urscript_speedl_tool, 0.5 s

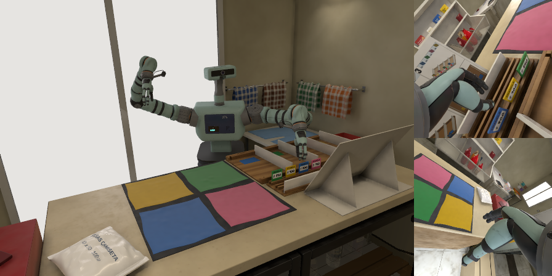R -302 241 1388, 0 100 0, -8 0 -100, 81, tips 13 -10 103, 18 89 104, 3 90 105. L 395 484 1169, 0 100 1, -4 -1 100, 24, tips 12 -21 105, 18 -57 106, 4 -57 106. Base. Camera 589, -2 31 95, 100 5 0

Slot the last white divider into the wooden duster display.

speedl(in_tool([0.000, 0.000, 0.000, 0.00, 0.00, 0.00]), a=5) # right
rq_move(0) # right
set_thumb([0.000, 0.000, 0.000]) # right
set_index([0.000, 0.000, 0.000]) # right
set_middle([0.000, 0.000, 0.000]) # right
speedl(in_tool([-0.027, -0.066, 0.019, -0.01, -0.01, -0.38]), a=5) # left
rq_move(178) # left
set_thumb([0.000, 0.000, 0.000]) # left
set_index([0.000, 0.000, 0.000]) # left
set_middle([0.000, 0.000, 0.000]) # left
set_base([0.000, 0.000, 0.000])
